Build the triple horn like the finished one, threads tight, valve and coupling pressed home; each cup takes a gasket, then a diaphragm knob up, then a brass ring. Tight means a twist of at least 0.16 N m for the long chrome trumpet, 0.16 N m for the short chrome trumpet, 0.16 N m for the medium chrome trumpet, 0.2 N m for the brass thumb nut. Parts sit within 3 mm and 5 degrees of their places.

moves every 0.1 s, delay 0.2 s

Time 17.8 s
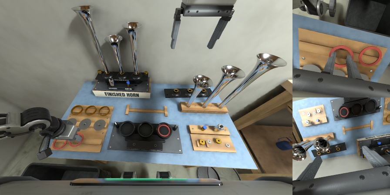C552 R534542334500600500400500499110e591498291 L414628285500600500400500504029e369537242 E500552

L559481508e518501563
L561483507
L562487508
L562492508
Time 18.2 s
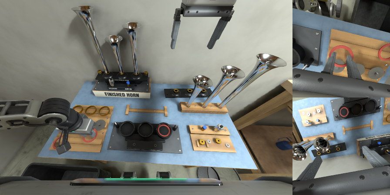C552 R534542334500600500400500499110e591498291 L436620288500600500400500504028e373538260 E500552

L563496509
L564500510e559510554
L564504510
L562506510
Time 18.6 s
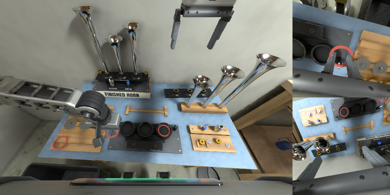C552 R534542334500600500400500499110e591498291 L463617292499600500400500504028e390541288 E500552

L560509509
L552509508
L540508507
L525505505
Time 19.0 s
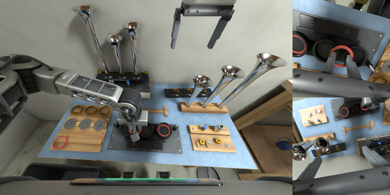C552 R534542334500600500400500499110e591498291 L488620296499600500400499504028e416546304 E500552

hold
L502501501
hold
hold
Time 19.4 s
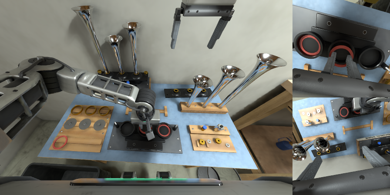C552 R534542334500600500400500499110e591498291 L497621298500600500400500504028e428549307 E500552

L499509499
L499518499
L500521499
L500517500
